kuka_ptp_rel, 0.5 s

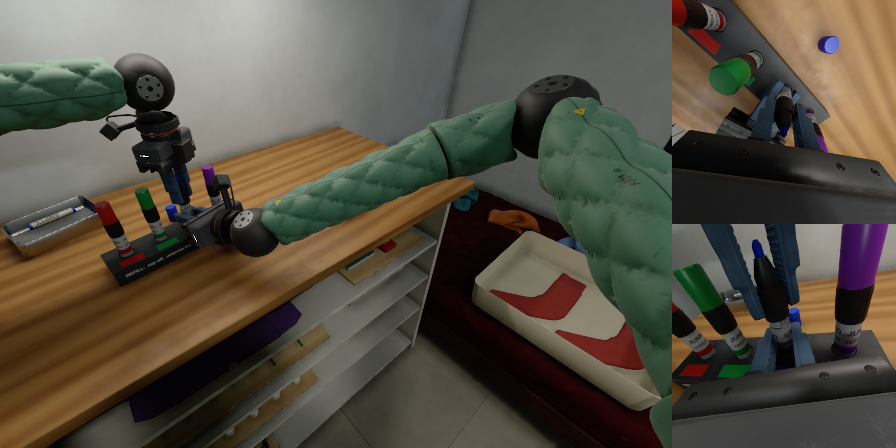R joints 100 12 -113 112 -11 -40 -66, 700 311 56, 53 83 -17, 84 -54 0, 20. L joints 112 58 -105 114 102 -89 -46, 699 308 108, 0 0 -100, 99 -17 0, 24. Torso joints 442. Base. Camera 148 3 437, 80 -1 -59, -1 -100 0

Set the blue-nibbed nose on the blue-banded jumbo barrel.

R: PTP_REL {A1 0.00, A2 0.01, A3 -0.01, A4 0.06, A5 -0.03, A6 -0.07, A7 -0.01}
R: GRIP(0.5)
L: PTP_REL {A1 -2.34, A2 0.31, A3 2.91, A4 0.13, A5 -1.00, A6 -1.39, A7 -58.34}
L: GRIP(0.4)
